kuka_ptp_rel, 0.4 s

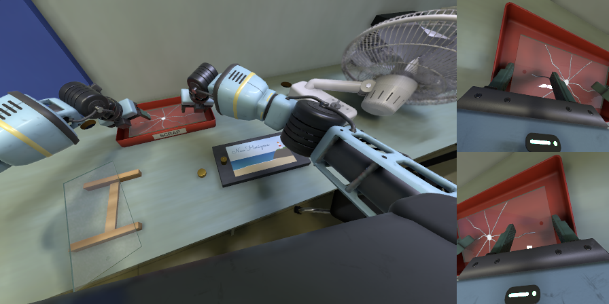R joints 110 1 -75 48 -123 60 46, 750 16 782, 50 24 -83, 9 -97 -23, 75. L joints 112 38 -83 77 -115 57 53, 727 234 781, 54 -15 -83, 10 -97 24, 74. Torso joints 295. Base. Camera 219 -15 1186, 58 -12 -81, -21 -98 0

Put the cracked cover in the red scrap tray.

R: PTP_REL {A1 0.88, A2 -1.34, A3 -1.76, A4 -1.17, A5 -1.63, A6 1.75, A7 0.05}
R: GRIP(75.2)
L: PTP_REL {A1 0.99, A2 -1.38, A3 -1.47, A4 -0.63, A5 -2.13, A6 2.81, A7 0.34}
L: GRIP(74.3)
